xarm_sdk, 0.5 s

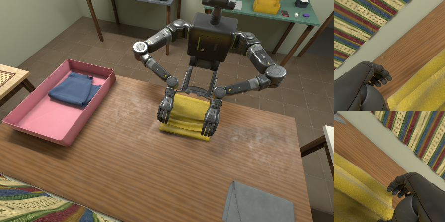R 640 -120 34, 40 0 -92, 91 6 40, 62, tips 15 7 124, 21 84 126, 4 84 125, -12 85 121, -28 87 109. L 654 112 54, 38 0 -93, -93 5 -38, 72, tips 15 3 123, 21 -84 126, 4 -84 126, -13 -85 121, -27 -87 110. Base. Camera 1143 27 870, -55 -16 -82, -31 95 2
right.set_servo_cartesian([640.0, -120.4, 33.8, 156.4, 1.5, 93.1])
right.set_gripper_position(547)
right.move_thumb(14.8, 7.3, 124.0)
right.move_index(20.7, 83.9, 125.8)
right.move_middle(4.1, 84.1, 124.9)
right.move_ring(-12.4, 84.9, 121.4)
right.move_little(-27.8, 87.1, 109.2)
left.set_servo_cartesian([653.7, 112.5, 54.4, -157.9, 1.3, -92.4])
left.set_gripper_position(639)
left.move_thumb(15.4, 3.0, 123.0)
left.move_index(21.0, -84.2, 125.6)
left.move_middle(3.8, -84.1, 125.6)
left.move_ring(-12.9, -84.5, 121.5)
left.move_little(-27.2, -86.8, 109.6)
base.move(0.0, 0.0, 0.0)

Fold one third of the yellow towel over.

right.set_servo_cartesian([640.1, -119.0, 37.3, 175.2, 0.4, 93.4])
right.set_gripper_position(530)
right.move_thumb(14.9, 8.7, 124.3)
right.move_index(20.7, 84.3, 125.2)
right.move_middle(4.1, 84.5, 124.7)
right.move_ring(-12.4, 84.4, 121.6)
left.set_servo_cartesian([660.9, 108.3, 56.1, -178.1, 0.2, -92.6])
left.set_gripper_position(533)
left.move_thumb(15.3, -8.4, 124.1)
left.move_index(21.0, -84.8, 125.5)
left.move_middle(3.8, -84.3, 125.6)
left.move_ring(-12.9, -84.7, 121.5)
left.move_little(-27.4, -86.5, 109.6)
